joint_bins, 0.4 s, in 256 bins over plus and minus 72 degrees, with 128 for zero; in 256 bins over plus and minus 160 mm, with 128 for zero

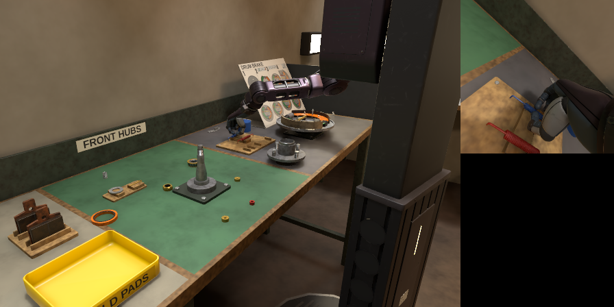R joints 43 22 -70 86 18 -62 56, 531 -15 25, 0 0 -100, 98 19 0, 1, tips 15 28 90, 16 46 92, 5 36 60, -8 34 52, -18 33 48. Torso joints 789. Base. Camera -380 765 412, 72 -59 -36, -64 -77 0

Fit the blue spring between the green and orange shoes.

130 129 129 131 130 124 127 0 128 128 128 128 128 128 128 128 126 128 128 127 128 128 127 128 128 128 128
